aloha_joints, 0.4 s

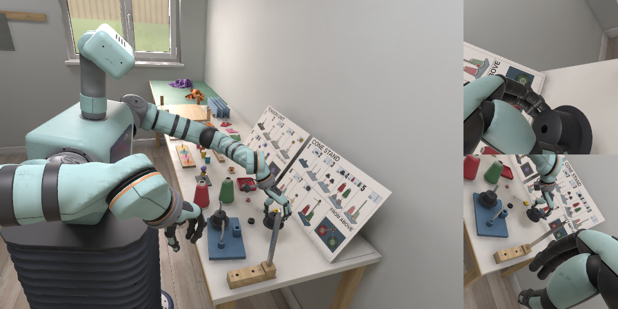R joints 72 132 -57 131 156 -61 -16, 329 -337 312, 0 1 -100, 70 72 0, 22, tips 13 22 105, 20 57 105, 5 57 105. L joints 73 26 -56 80 66 -82 66, 596 -15 113, 1 0 -100, -92 40 -1, 38, tips 13 -11 105, 20 -61 105, 6 -62 105. Torso joints 236. Base. Camera 377 -724 701, 7 89 -46, 100 -3 8
[1.280, 0.448, -0.973, 1.404, 1.159, -1.428, 1.144, 0.48, 0.013, -0.011, 0.105, 0.020, -0.061, 0.105, 0.006, -0.062, 0.105, 1.263, 2.312, -0.994, 2.288, 2.725, -1.059, -0.287, 0.27, 0.013, 0.022, 0.105, 0.020, 0.057, 0.105, 0.005, 0.057, 0.105, 0.236, 0.000, 0.000, 0.000]

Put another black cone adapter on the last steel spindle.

[1.303, 0.482, -0.993, 1.772, 1.279, -1.756, 1.532, 0.29, 0.014, -0.028, 0.102, 0.019, -0.053, 0.103, 0.005, -0.053, 0.103, 1.262, 2.311, -0.993, 2.287, 2.724, -1.059, -0.287, 0.28, 0.013, 0.022, 0.105, 0.020, 0.057, 0.105, 0.005, 0.057, 0.105, 0.236, 0.000, 0.000, 0.000]
